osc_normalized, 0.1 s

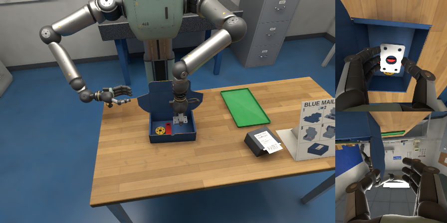R 363 -191 164, 1 100 -8, -100 1 -1, 51, tips 0 -35 145, 23 34 147, 0 33 147, -23 34 147. L 516 90 104, 1 0 -100, 100 -2 1, 44, tips 0 31 144, 23 -30 146, 0 -30 146, -23 -31 146. Base. Camera 1183 13 869, -69 1 -72, 7 100 -4

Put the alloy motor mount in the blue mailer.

[0.000, 0.000, 0.000, 0.000, 0.000, 0.000, 0.18, 0.000, 0.000, 0.000, 0.000, 0.000, 0.000, 0.000, 0.000, 0.000, 0.000, 0.000, 0.000, -0.001, -0.002, -0.089, 0.000, 0.000, 0.000, 0.54, 0.000, 0.000, 0.000, 0.000, 0.000, 0.000, 0.000, 0.000, 0.000, 0.000, 0.000, 0.000, 0.000, 0.000, 0.000]
